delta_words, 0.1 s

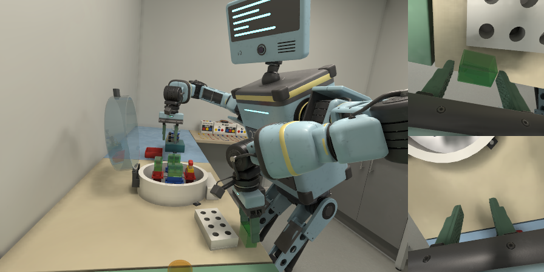R -145 195 990, 0 100 0, -98 0 -17, 41. L 156 327 518, 21 98 3, -17 0 99, 66. Base. Camera 366, 2 17 99, 99 -10 0

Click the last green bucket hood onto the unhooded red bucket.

R right 0 L down 4 tipaway 0 close 20 B500500500
